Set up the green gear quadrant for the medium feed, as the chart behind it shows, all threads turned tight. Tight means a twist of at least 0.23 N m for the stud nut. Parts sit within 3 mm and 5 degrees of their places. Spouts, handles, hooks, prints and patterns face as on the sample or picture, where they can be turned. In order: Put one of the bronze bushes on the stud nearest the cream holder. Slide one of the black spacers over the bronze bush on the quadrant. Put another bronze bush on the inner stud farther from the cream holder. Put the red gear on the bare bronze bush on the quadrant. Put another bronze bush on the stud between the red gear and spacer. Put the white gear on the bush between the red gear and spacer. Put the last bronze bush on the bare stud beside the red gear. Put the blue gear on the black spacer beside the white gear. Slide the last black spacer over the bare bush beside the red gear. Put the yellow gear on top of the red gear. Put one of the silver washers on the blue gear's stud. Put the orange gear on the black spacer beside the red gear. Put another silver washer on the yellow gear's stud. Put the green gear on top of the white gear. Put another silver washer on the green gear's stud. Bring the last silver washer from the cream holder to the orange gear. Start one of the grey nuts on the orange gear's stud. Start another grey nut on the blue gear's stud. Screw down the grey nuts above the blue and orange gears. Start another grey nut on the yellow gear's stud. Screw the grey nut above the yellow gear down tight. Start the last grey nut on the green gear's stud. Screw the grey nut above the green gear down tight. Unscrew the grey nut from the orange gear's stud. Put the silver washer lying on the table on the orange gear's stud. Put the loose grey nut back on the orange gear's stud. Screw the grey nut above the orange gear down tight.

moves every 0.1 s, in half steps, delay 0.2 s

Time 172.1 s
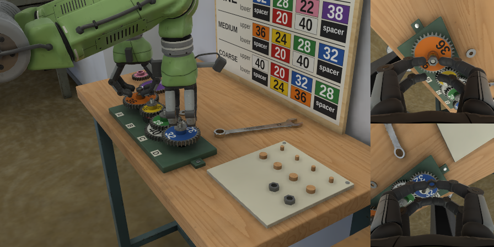C528 R495595434501600499498499400013t518485630i518514631m482506630r482494630e427539397 L469600482500600500599500513022t519519631i518481631m482482631r482518630e393551482

R486506508 L512500512500382500500
R491506505500498500500 L508500514500382500500
R494506501500498500500 L505498516500382500500
R497504499 L503498517500380500500
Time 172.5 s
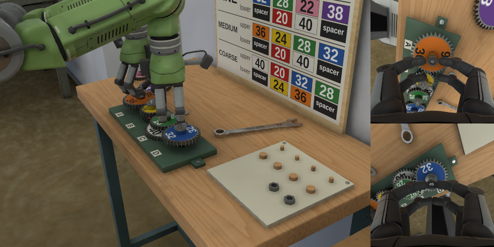C528 R491596437500600500504500400013t518485630i518514631m482506630r482494630e425540396 L472600484500600500556500583022t519519631i518481631m482482631r482518630e397552482

R499502498 L499498517502380499500
R500502500 L494500517500380500500
R498502501 L490500515500382500500
L488500514500380500500
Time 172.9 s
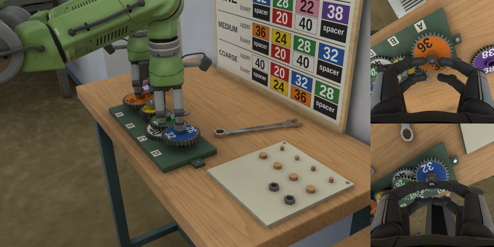C528 R491597437500600500504500400013t518485630i518514631m482506630r482494630e425540396 L472600488500600500475500597022t519519631i518481631m482482631r482518630e397555483

R497500499 L484498512500380500500
R497500499 L482498509500382500500
L480500505500382500500
R497500499t500503499i500493497 L480500502500382500500
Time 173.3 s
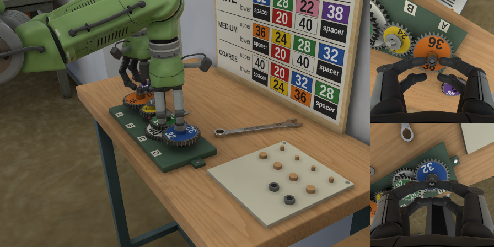C528 R491597437500600500504500400013t518485630i518514631m482506630r482494630e425540396 L470600490500600500411500546022t519519631i518481630m482482631r482518630e396557483

L483500499500394500500
L486498497500412500500
L491498496500448500500
L495500499500480500500
